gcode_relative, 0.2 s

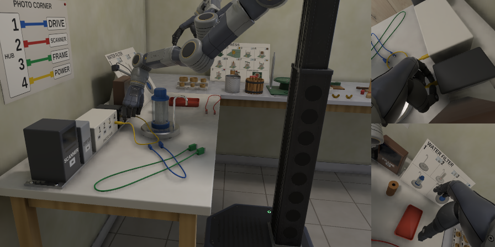R 391 -279 310, 0 0 -100, 100 0 0, 96, tips 15 -12 123, 21 106 124, 4 106 125, -13 107 122, -28 104 102. L 590 69 41, 25 -18 -95, 10 -97 21, 0, tips 15 -36 106, 19 -55 108, 7 -45 63, -11 -43 56, -22 -42 51. Base. Camera 208 1183 433, 11 -94 -33, -99 -13 2

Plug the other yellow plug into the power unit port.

T2 G91 G1 X3.6 Y0.1 Z-0.1 A0.4 B0.0 C0.7 S0.2
